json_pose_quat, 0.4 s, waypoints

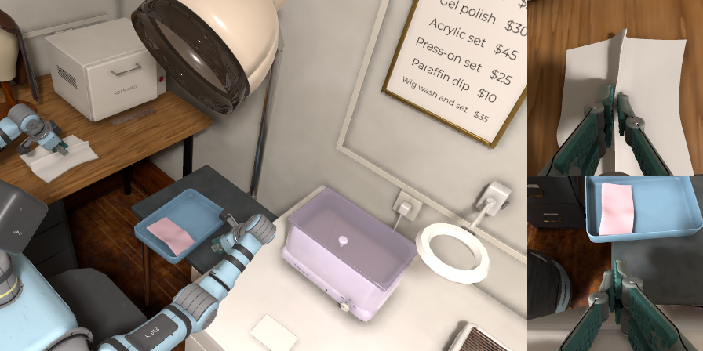R 540 -7 778, -1 57 -82, 100 0 0, 0. L 422 600 806, 46 21 -86, 2 -97 -23, 4. Camera -64 -542 1780, 62 43 -66, 66 -74 14
{"right": {"position": [0.540, -0.007, 0.778], "rotation": [0.215, -0.673, -0.675, -0.211], "gripper": 0.000}, "left": {"position": [0.422, 0.600, 0.806], "rotation": [0.114, -0.965, 0.015, -0.235], "gripper": 0.004}}

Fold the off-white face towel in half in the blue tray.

{"right": {"position": [0.541, -0.007, 0.777]}, "left": {"position": [0.423, 0.602, 0.832], "rotation": [0.087, -0.968, 0.010, -0.235], "gripper": 0.000}}
